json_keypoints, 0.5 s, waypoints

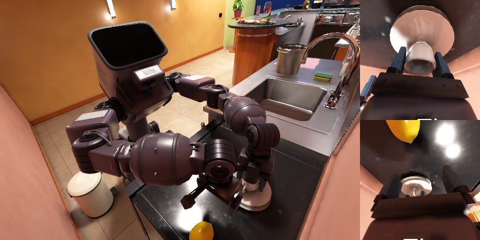R 880 -202 95, -1 6 -100, -100 0 1, 94. L 920 -74 68, 5 -20 -98, 97 25 -1, 59. Camera 1024 -446 570, -61 54 -58, 71 70 -9
{"right": {"points": [881.2, -209.5, 214.9, 937.4, -202.5, 94.7, 823.5, -202.4, 95.5]}, "left": {"points": [914.1, -50.0, 185.4, 957.7, -64.1, 67.7, 881.6, -83.9, 68.2]}}

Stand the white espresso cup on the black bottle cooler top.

{"right": {"points": [881.2, -209.7, 214.9, 937.4, -202.7, 94.8, 823.4, -202.6, 95.5]}, "left": {"points": [885.1, -24.4, 203.2, 923.9, -39.7, 85.6, 857.4, -57.0, 85.9]}}
